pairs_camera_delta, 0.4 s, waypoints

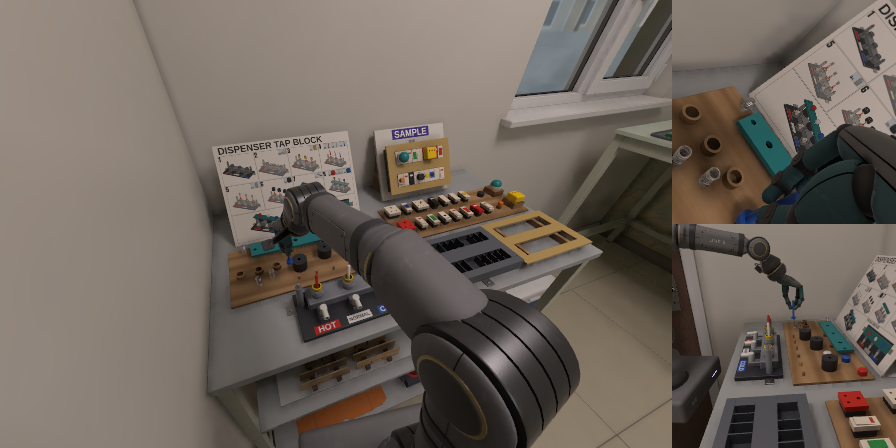R -117 62 603, -1 78 62, -54 -52 66, 1, tips 13 32 105, 18 46 105, 3 45 105. Camera 539, 0 -79 -62

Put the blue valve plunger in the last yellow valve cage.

position x=+119 y=+0 z=-9 rotation rx=-0.5 ry=+6.0 rz=+4.4 grip=-1 thumb thumb_x=+0 thumb_y=+2 thumb_z=-1 index index_x=+0 index_y=-1 index_z=+0 middle middle_x=+0 middle_y=-1 middle_z=-1
